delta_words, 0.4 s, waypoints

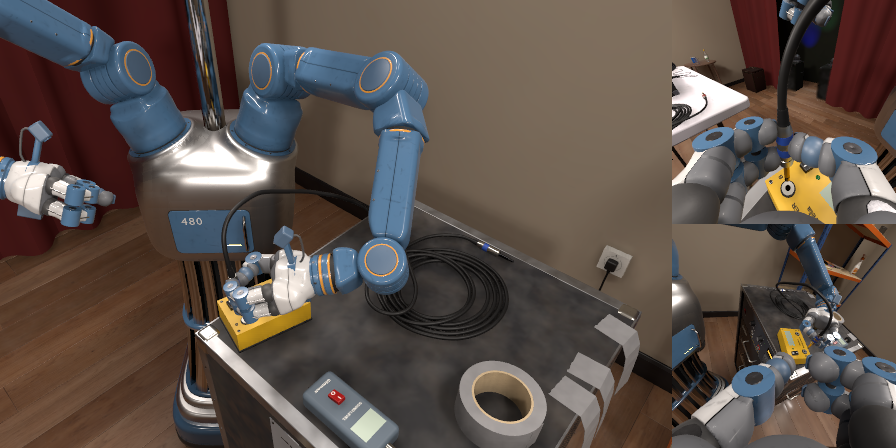R -351 433 612, 92 37 15, 27 -30 -92, 6, tips 0 -1 114, 15 28 95, -15 28 95. L -143 536 531, -98 20 2, 2 0 100, 6, tips 0 15 106, 15 -14 109, -15 -14 109. Camera 656, 0 62 79, 100 0 0

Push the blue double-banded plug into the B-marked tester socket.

R right 0t500500500i500500500m500499500 L left 1 down 6 tipright 1 close 6t500486489i500515488m500516486
